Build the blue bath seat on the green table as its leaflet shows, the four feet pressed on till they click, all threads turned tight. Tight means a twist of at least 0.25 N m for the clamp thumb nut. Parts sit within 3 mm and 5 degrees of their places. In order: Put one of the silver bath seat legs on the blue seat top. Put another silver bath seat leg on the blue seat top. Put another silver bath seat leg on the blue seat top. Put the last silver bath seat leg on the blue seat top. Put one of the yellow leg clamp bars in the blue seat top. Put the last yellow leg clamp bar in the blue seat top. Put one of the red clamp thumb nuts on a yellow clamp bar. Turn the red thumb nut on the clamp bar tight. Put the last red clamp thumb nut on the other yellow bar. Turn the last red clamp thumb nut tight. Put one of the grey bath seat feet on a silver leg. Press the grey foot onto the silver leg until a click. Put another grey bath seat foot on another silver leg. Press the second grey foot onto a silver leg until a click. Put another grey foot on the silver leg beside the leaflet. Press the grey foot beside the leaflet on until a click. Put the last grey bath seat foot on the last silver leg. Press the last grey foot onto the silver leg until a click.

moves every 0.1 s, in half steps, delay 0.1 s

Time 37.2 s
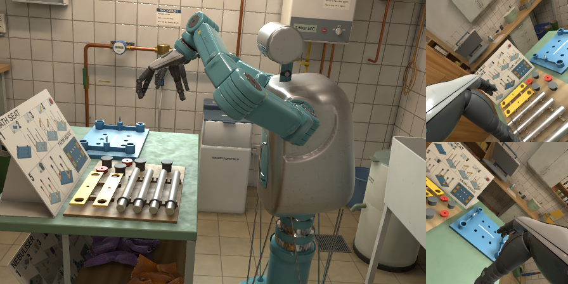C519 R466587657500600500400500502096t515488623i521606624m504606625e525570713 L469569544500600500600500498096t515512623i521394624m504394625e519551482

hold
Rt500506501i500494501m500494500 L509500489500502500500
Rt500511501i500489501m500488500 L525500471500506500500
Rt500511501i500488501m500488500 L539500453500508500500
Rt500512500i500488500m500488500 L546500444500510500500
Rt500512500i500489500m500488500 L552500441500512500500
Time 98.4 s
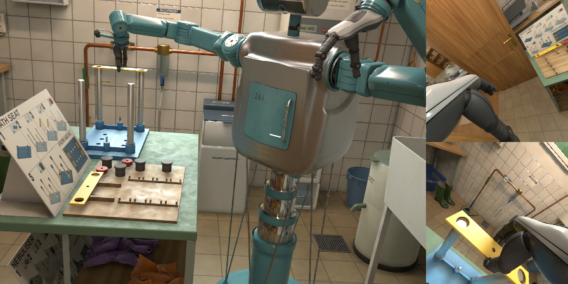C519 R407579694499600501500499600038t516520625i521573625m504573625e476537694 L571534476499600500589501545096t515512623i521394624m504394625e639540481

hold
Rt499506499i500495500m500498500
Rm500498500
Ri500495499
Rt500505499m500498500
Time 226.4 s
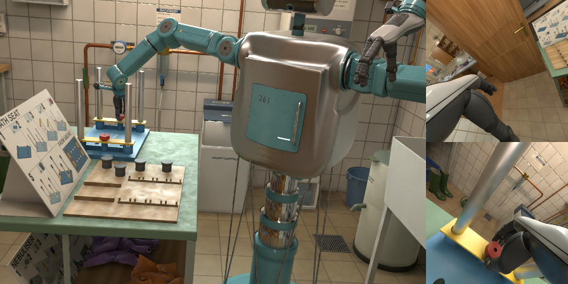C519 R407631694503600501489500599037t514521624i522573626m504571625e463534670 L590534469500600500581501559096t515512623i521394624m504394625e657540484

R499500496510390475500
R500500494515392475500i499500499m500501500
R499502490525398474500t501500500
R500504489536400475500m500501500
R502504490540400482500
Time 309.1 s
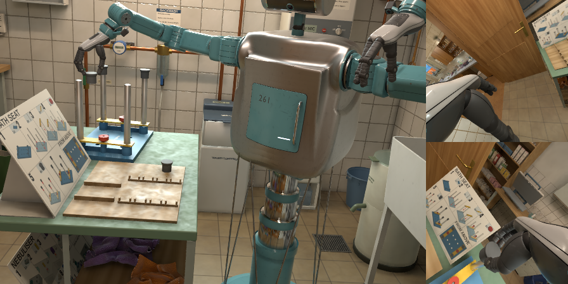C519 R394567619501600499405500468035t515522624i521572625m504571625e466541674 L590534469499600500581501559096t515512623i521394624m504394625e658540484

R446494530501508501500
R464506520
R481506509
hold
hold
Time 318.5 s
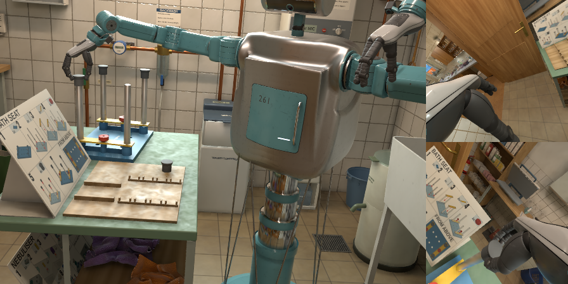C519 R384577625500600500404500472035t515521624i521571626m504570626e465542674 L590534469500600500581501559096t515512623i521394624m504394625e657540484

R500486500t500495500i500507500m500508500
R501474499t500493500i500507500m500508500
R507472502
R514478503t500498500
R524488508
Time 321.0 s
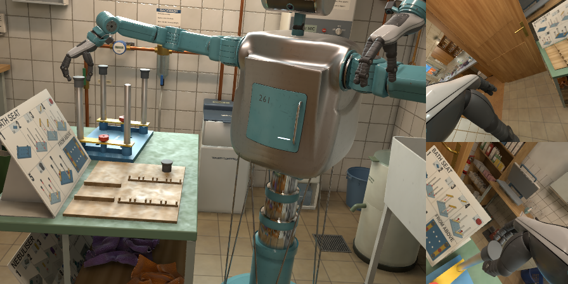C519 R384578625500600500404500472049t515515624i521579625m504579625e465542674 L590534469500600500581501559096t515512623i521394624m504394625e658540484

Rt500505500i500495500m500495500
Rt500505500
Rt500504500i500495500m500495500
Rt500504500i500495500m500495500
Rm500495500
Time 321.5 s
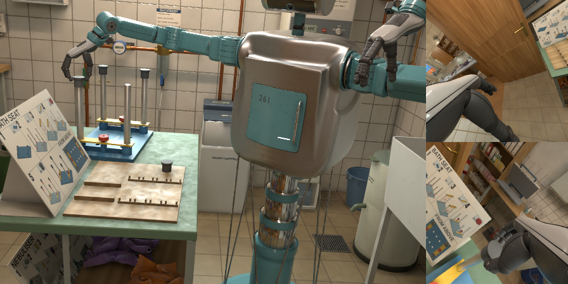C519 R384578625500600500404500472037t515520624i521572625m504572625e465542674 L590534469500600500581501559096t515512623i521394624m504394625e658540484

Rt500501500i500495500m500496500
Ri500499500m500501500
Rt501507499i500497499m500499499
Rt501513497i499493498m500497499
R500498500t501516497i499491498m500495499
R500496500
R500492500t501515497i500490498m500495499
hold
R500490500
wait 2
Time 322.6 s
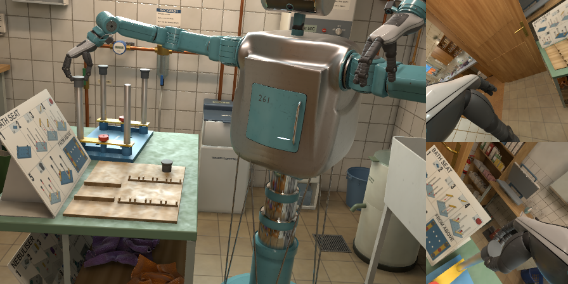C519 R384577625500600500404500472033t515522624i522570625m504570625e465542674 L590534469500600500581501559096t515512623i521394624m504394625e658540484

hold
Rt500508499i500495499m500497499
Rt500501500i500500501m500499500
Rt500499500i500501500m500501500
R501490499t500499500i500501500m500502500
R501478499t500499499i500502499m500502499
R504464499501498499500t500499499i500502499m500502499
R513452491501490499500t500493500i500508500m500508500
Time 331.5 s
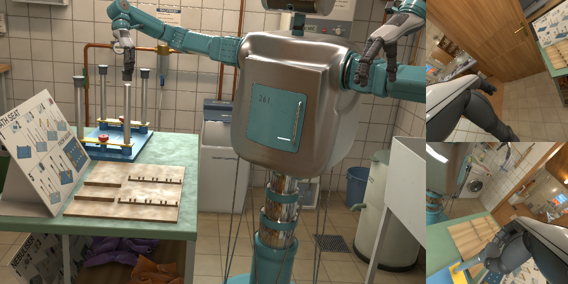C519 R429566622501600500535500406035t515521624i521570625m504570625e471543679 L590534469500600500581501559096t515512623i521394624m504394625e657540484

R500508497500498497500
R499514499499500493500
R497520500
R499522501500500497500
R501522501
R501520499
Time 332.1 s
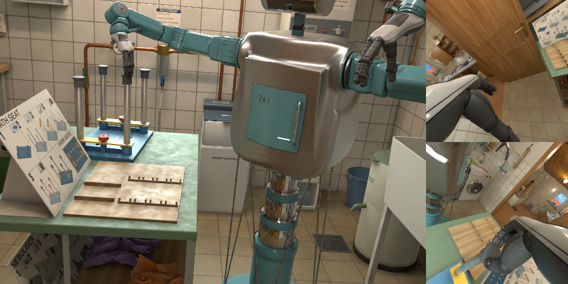C519 R429570622504600500536498407035t515521624i521570625m504570625e471543679 L590534469500600500581501559096t515512623i521394624m504394625e657540484

R500520500
R500518500
hold
hold
R500500500
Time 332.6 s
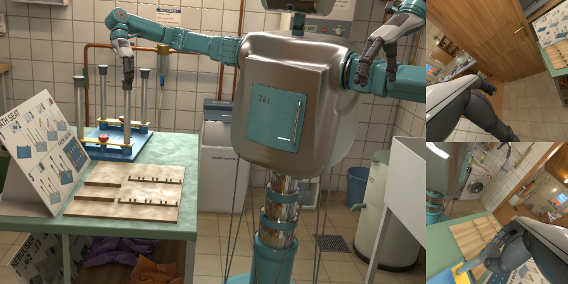C519 R429574622504600500536498407035t515521624i521570625m504570625e472543680 L590534469500600500581501559096t515512623i521394624m504394625e657540484

hold
Rt501509498i500493498
Rt500504500i500497500m500499500
Rt500499500i500501500m500501500
R500492503i500501500
R498480504t500499500i500502500m500502500
R495480513t500498500i500502500m500503500
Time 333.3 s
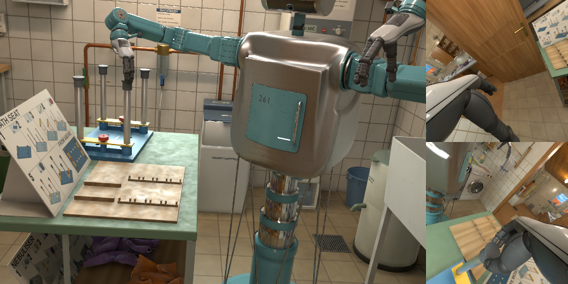C519 R429572622504600500536498407037t515519624i521571625m504572625e472543680 L590534469500600500581501559096t515512623i521394624m504394625e657540484

R489490524t500494500i500507500m500507500
R489502526t500496500
R492510521
R495516513
R498520504
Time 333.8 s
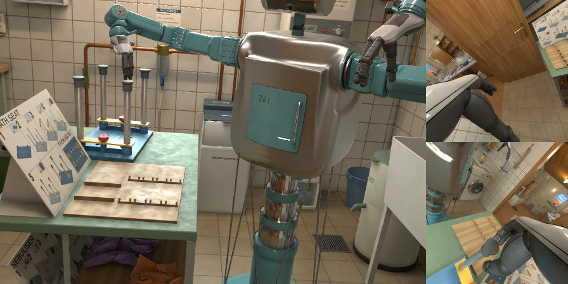C519 R427573627504600500536498407048t515515624i521578625m504578625e472543680 L590534469500600500581501559096t515512623i521394624m504394625e657540484

R500520500
R500524500
R499512501i500501500
R497494503i500502500m500502502
R502488493
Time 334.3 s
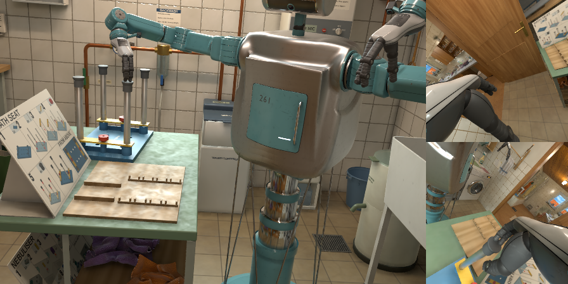C519 R427574627504600499536497407049t515515624i521578625m504578625e473543681 L590534469500600500581501559096t515512623i521394624m504394625e658540484

R509486478
R512494472
R510508475m500500499
R505522485
R503532494
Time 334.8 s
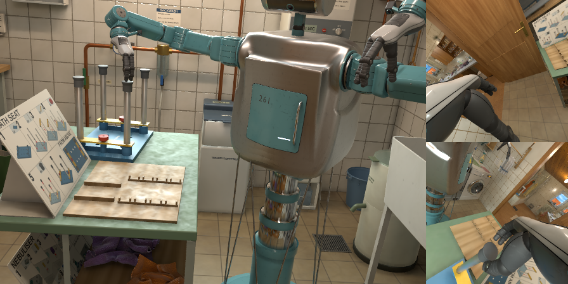C519 R429574622504600500536499407050t515515624i521579625m504579625e472543680 L590534469500600500581501559096t515512623i521394624m504394625e657540484

R501526499
hold
hold
hold
Rt500504500i500496500m500496500
Rt500505500i500495500m500495500
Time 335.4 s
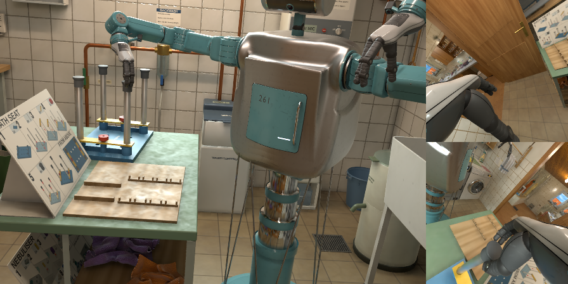C519 R429578622504600500536498407050t515515624i521579625m504579625e473543681 L590534469500600500581501559096t515512623i521394624m504394625e657540484

Ri500495500
Rt500504500i500495500m500495500
Rt500504500i500496500m500495500
Rt500504500i500496500
Rt500499500i500501500m500495500
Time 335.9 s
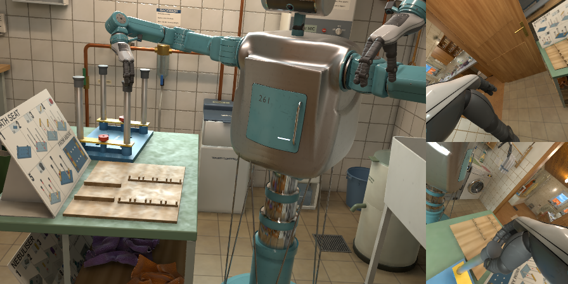C519 R429577622504600500536498407037t515520625i521572625m504570625e473543681 L590534469500600500581501559096t515512623i521394624m504394625e657540484

Rt501504499i500498500m500499500
Rt501510498i500494499m500498499
Rt501515497i500491498m500497499
hold
R500496500t501514497i499492498m500495498
R500492500t501514497i499492498
Rt501515497i499491498
R500492500t501516497i500490498m500495499
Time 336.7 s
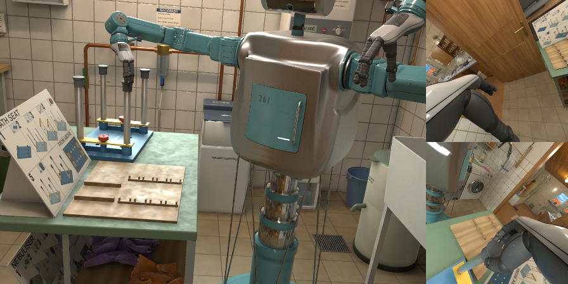C519 R429577622504600500536499407033t515523624i521571625m504571625e473543681 L590534469500600500581501559096t515512623i521394624m504394625e657540484

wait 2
R501492499m501494498
hold
Rt501510498i499493499m500496499
Rt500503500i500499500m500499500
Rt500499500i500501500m499501500
Rt500499500i500501500m500502500
R501490501t500499500i500502500m500502500
R501478501t500499500i500502500m500502500
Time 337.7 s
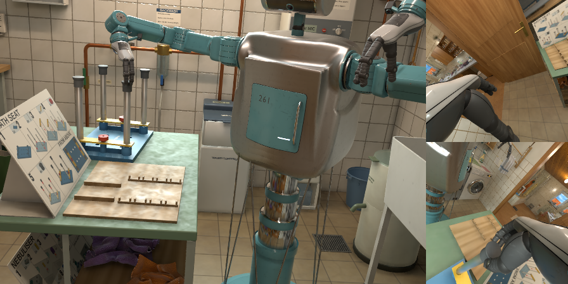C519 R429575622504600500536498407039t515520625i521574626m504573626e472543680 L590534469500600500581501559096t515512623i521394624m504394625e657540484

R503462494t500494500i500506500m500506500
R511446482t500489499i500511499m500511499
R524438467t500486499i500515499m500514499
R538438446i500510500
R547444433
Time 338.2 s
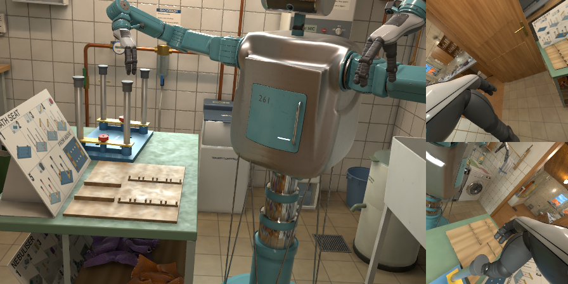C519 R435561613504600500536499407068t515505624i522589625m504588625e469542678 L590534469500600500581501559096t515512623i521394624m504394625e657540484

R553454422
R556466416
R557478415
R559490416
R556502422
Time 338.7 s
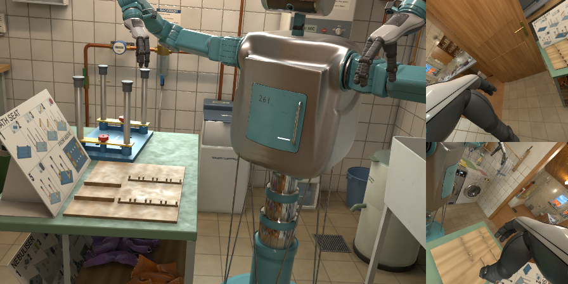C519 R450554591504600501536499407070t515504624i522589626m504589625e462540670 L590534469500600500581501559096t515512623i521394624m504394625e657540484

R549508433
R540512446
R530512462
R515506481
hold
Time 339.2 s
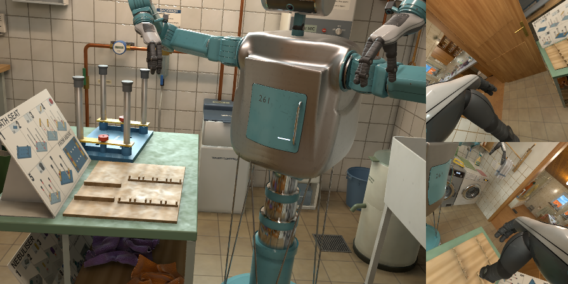C519 R457556581504600500536499407070t515504624i522589626m504589625e458540664 L590534469500600500581501559096t515512623i521394624m504394625e657540484

hold
hold
hold
hold
hold
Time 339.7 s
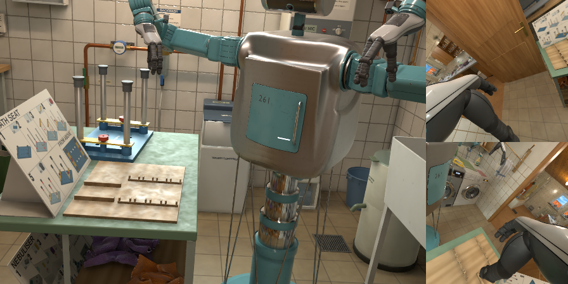C519 R457556581504600500536498407070t515504624i522589626m504589625e458540664 L590534469500600500581501559096t515512623i521394624m504394625e657540484

hold
hold
hold
hold
hold
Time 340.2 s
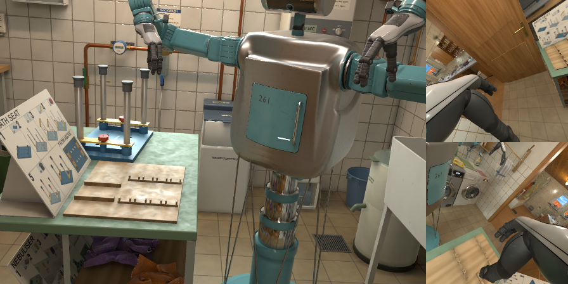C519 R457556581504600500536498407070t515504624i522589626m504589625e458540664 L590534469500600500581501559096t515512623i521394624m504394625e657540484

done
